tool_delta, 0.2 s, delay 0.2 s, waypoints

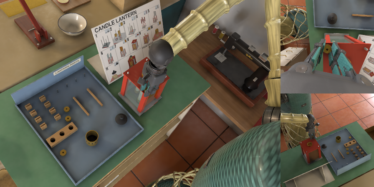R 177 842 537, 0 100 -1, -49 1 87, 21. Base. Camera 1056, 14 85 51, 99 -17 0

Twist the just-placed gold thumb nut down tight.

R501501499499500550496 B500500500
